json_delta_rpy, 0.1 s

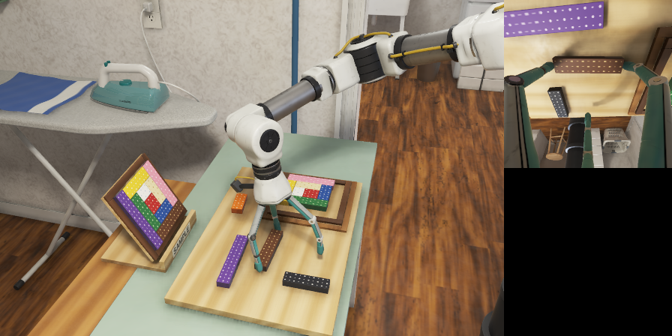R 474 -170 46, -18 4 -98, -67 -74 9, 150, tips 0 -80 199, 71 41 200, -70 40 200. Base. Camera 421 666 801, 12 -83 -54, -99 -12 -4

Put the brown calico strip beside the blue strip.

{"arm": {"grip": 0.81, "thumb": {"thumb_x": 0.0, "thumb_y": 1.9, "thumb_z": 1.0}, "index": {"index_x": -4.3, "index_y": -2.4, "index_z": 1.0}, "middle": {"middle_x": 4.9, "middle_y": -2.7, "middle_z": 1.1}}}
